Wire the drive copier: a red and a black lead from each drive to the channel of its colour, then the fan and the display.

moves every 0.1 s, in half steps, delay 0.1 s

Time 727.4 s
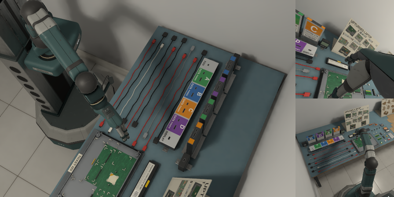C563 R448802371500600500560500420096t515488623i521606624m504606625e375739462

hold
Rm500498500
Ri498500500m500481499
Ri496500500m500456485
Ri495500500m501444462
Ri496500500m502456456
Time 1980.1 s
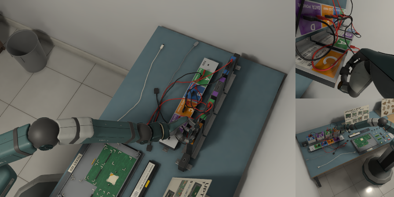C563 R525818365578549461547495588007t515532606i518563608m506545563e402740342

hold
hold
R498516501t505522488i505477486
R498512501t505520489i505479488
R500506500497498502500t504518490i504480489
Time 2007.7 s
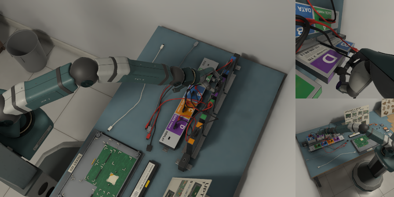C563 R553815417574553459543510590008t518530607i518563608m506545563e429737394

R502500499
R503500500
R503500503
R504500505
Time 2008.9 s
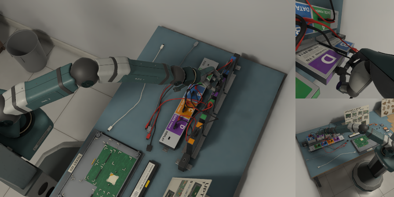C563 R554815418574553459543510590008t517530607i518563608m506545563e430738395

R498506501512504493500t502511495
R497506500514506491500
R497508500512506493500
R497508500509504495500
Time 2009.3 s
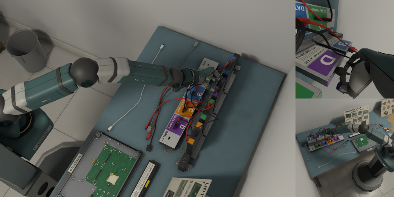C563 R554815418575552461547500589008t516530607i518563608m506545563e430738394

hold
hold
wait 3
R500508500502500499500
R500510500503502497500t503515493i502485492
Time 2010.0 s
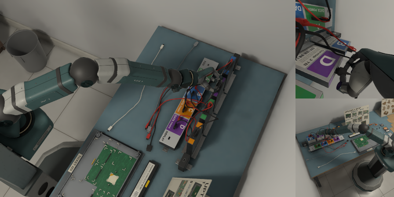C563 R553815418576552461547497588008t516530607i518563608m506545563e430738394

R500512500505502496500t504517491i503483490
R500514500505502496500t504518491
R500514500505502496500
R498516501503502497500
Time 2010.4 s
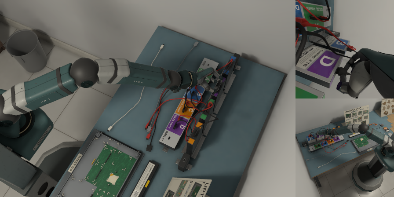C563 R553815418577551462548493587008t516530606i518563608m506545563e430738394

hold
R500516500500500500500
R500514500
hold
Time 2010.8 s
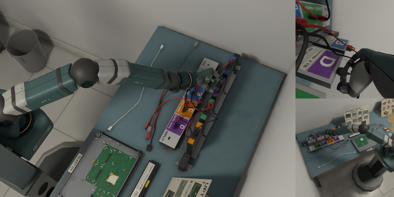C563 R553816418578550462548491587008t515530606i518563608m506545563e430738394

hold
R498516501t505520489i504480488
R498518501500500500500t506526485i506475483
R498520501t506527484i506475482
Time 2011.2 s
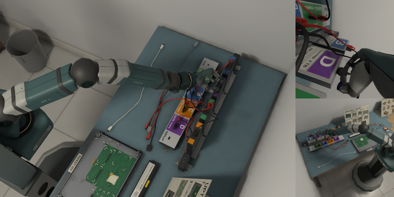C563 R553816418578550462548491587008t515530606i518563608m506545563e430738394

R498522501500500500500i506474482
R498522501500500500500
R498524501500500500500t507527484
hold
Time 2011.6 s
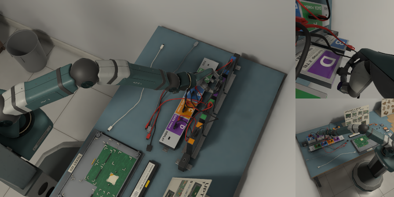C563 R553816418578549462548489587008t515531606i518563608m506545563e430739394

R500524503t506527484
hold
hold
R500522503497498503500
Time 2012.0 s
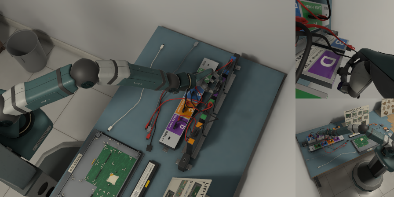C563 R553816418578549463548489587007t514531606i518563608m506545563e430739394

R501522502495498504500
R501522502498500504500
R498522501501500502500
R498522504498500501500
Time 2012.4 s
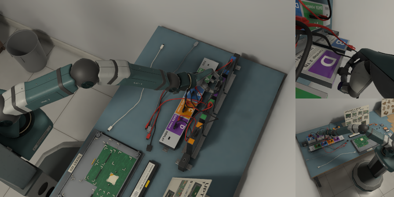C563 R553816418578550462549490587007t514531606i518563608m506545563e430739394

R498524504495498504500
R498524504497498503500
R498524501501500502500
R500526503
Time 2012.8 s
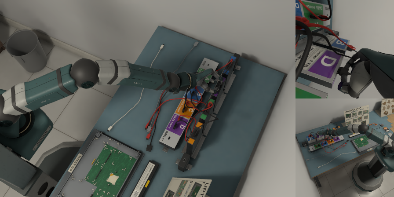C563 R553816418578549462548490587007t514531606i518563608m506545563e430739394

R498526504497498503500
R498524504497498503500
hold
R498524504
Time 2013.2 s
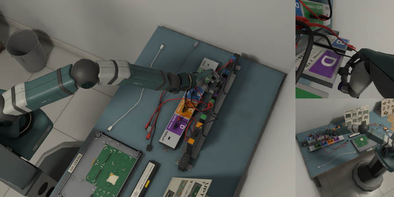C563 R553816417578550462549490587007t514532606i518563608m506545563e430739394

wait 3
R497524505
R497526505
hold
R497528505
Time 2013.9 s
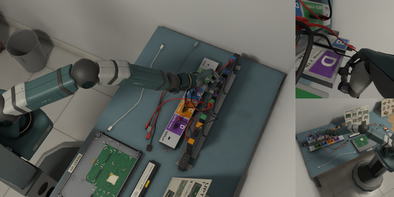C563 R553816417578550462549490587007t514532606i518563608m506545563e430739394

hold
R497530505
R497530505498498501500
hold
R497530505497498503500
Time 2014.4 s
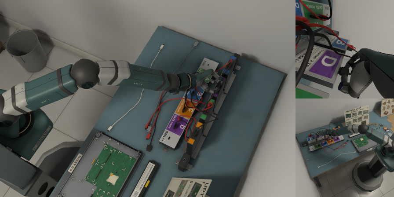C563 R553817417579549462548489587007t513532606i518563608m506545563e430740394

hold
hold
R497522505495498504500
R497516505494498505500
R497508505493496503500
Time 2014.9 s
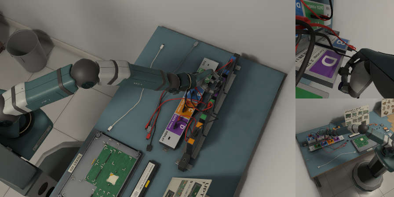C563 R553817417578549462548492587007t514532606i518563608m506545563e430739394

R497502505491496502500
R497502505493496501500
R497502505
R498502504
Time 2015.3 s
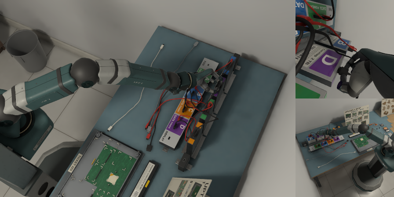C563 R553816417579548461547496588007t516531606i518563608m506545563e430738394

R500504503
R500506503500500500500
R500510503502500499500
R500514503503500497500
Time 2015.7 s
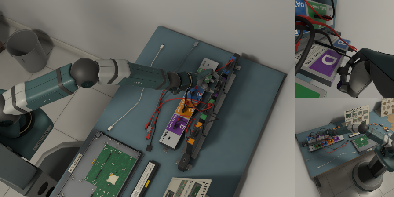C563 R553816417579548461547495588007t516531606i518563608m506545563e430738394

R498516504504500499500
R498518504503500500500
R498522504503500500500
hold
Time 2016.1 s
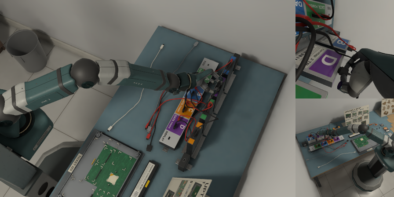C563 R553816417579548462547492588007t515532606i518563608m506545563e430739394

hold
R497514505496498501500
R497508505491496502500
R497504505490496503500t505526484
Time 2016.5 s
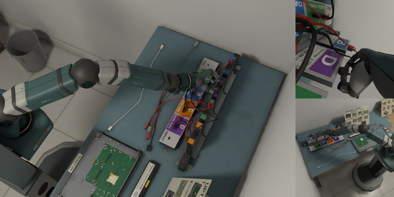C563 R553816417579547461547494588007t515532606i518563608m506545563e430739394

R497500505491496502500
R497498505493496501500
hold
hold
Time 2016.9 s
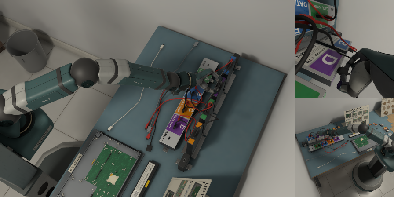C563 R553816417580546461545498589007t517531606i518563608m506545563e430738394

R497498505497498500500
R499496506496498501500
R499494506497498503500
Rt502526483
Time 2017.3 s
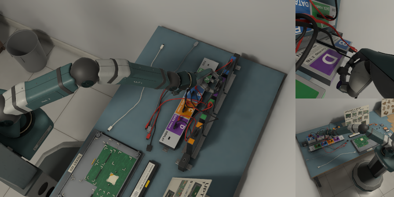C563 R553816417580546460544500590007t517531607i518562608m506545563e430738394

R499494506498500501500
hold
hold
R500500500500500500500
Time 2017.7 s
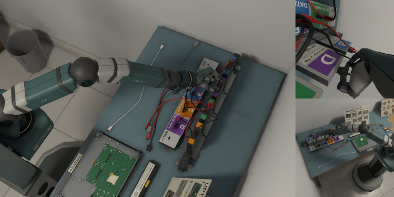C563 R553815418579546460544501590007t515531607i518562608m506545563e429737395

hold
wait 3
Rt503526481i505475483
Rt503524484i505477486
R502500499498500501500t502520487i504480489m500501499
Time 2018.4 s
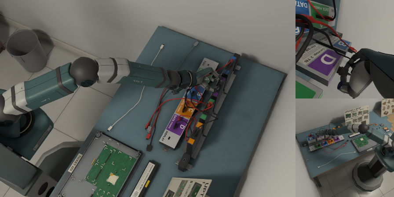C563 R553815418579546460544501590007t514532607i518562608m506545563e429737395

R502500499498500504500t502516490i503483491
R502500499498500504500t502514491i503485493
R500500497497500503500t502513492i503486493
Ri502487494
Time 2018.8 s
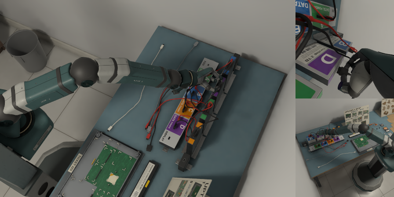C563 R553815418578547460544504590007t514532607i520563609m506546562e430737394

Rt501511493i500488494
hold
R500500503500500500500
Rt502510494m500499501
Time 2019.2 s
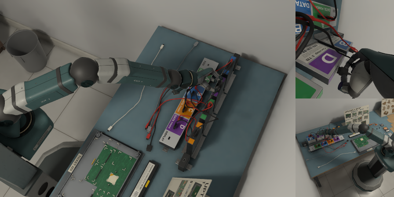C563 R553815418578547460544504590008t514532606i519563609m506546562e430737394

R500500500
R500500500i501488495
Rt501510494
R500500503
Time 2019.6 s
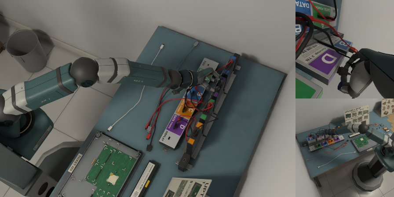C563 R553815418578547460544504590007t514531606i518563609m506545563e430738395

hold
hold
R500492500496498495500
R500486503495496491500
